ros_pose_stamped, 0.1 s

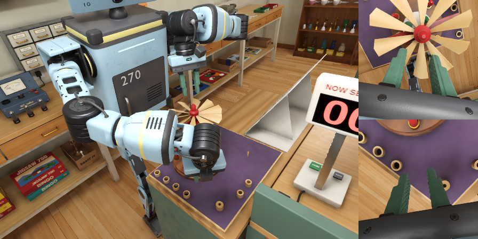R 537 -138 123, -25 18 -95, 60 80 -1, 26. L 381 -4 316, 16 -9 -98, -47 -88 1, 34. Base. Camera 846 -459 665, -63 52 -58, 69 71 -10
right_pose: {position: {x: 0.5373, y: -0.1379, z: 0.1235}, orientation: {x: -0.311, y: -0.937, z: -0.046, w: 0.150}}
right_gripper: {position: 0.0263}
left_pose: {position: {x: 0.3812, y: -0.0041, z: 0.3157}, orientation: {x: 0.966, y: -0.242, z: 0.089, w: 0.026}}
left_gripper: {position: 0.0336}
base: {forward: 0.0000, left: 0.0000, turn_left: 0.000}

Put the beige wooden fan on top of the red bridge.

right_pose: {position: {x: 0.5370, y: -0.1377, z: 0.1237}, orientation: {x: -0.311, y: -0.937, z: -0.046, w: 0.150}}
left_pose: {position: {x: 0.3437, y: 0.0244, z: 0.3237}, orientation: {x: 0.966, y: -0.242, z: 0.087, w: 0.026}}
base: {forward: 0.0000, left: 0.0001, turn_left: 0.000}
